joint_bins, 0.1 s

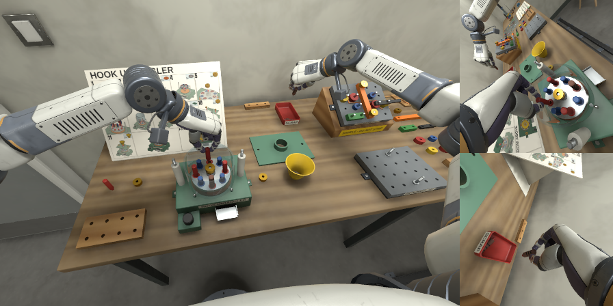R joints 88 56 -87 68 111 -44 -83, 730 -388 156, 59 -20 -78, 31 95 -1, 1, tips 16 36 124, 17 59 125, 7 45 63, -10 43 56, -22 42 51. L joints 85 31 -79 107 91 -62 -16, 482 -17 147, 11 1 -99, -4 100 1, 2, tips 15 -34 124, 16 -57 125, 7 -45 63, -10 -42 56, -22 -42 51. Torso joints 665. Base. Head -10 49. Camera 127 -14 524, 65 -12 -75, -18 -98 0

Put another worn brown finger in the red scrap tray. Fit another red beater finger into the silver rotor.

122 124 125 120 137 140 115 0 128 128 128 128 128 128 128 128 128 128 128 128 128 128 128 128 128 128 128 128 128 128 0 128 128 128 128 128 128 128 128 128 128 128 128 128 128 128 128 128 128 128 128 128
